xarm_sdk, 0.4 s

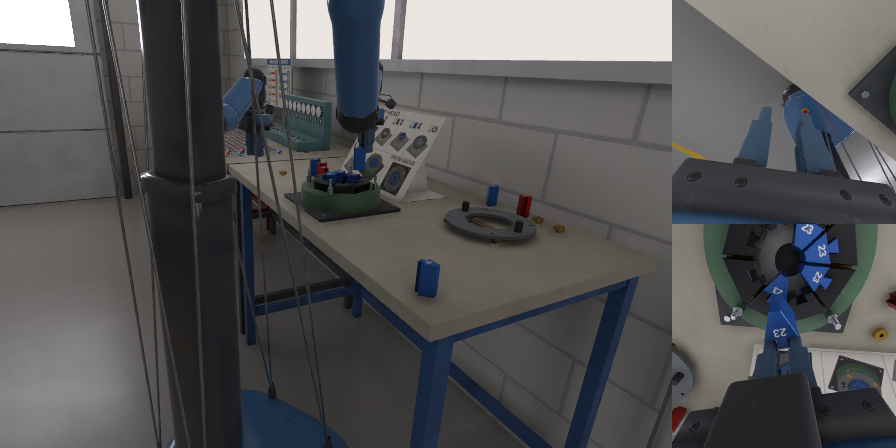R 537 -4 172, 0 0 -100, 23 97 0, 14. L 410 336 131, 0 0 -100, -4 -100 0, 28. Base. Camera -624 -652 402, 79 51 -34, 55 -83 4
right.set_servo_cartesian([537.3, -3.8, 172.1, -179.7, 0.1, 166.6])
right.set_gripper_position(131)
left.set_servo_cartesian([409.6, 335.7, 130.7, 180.0, 0.0, -2.3])
left.set_gripper_position(257)
base.move(0.0, 0.0, 0.0)

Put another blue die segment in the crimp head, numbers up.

right.set_servo_cartesian([533.2, 29.4, 168.5, -180.1, -0.2, 173.6])
right.set_gripper_position(68)
left.set_servo_cartesian([408.9, 335.3, 131.1, 180.0, 0.0, -2.3])
base.move(0.1, 0.1, 0.0)
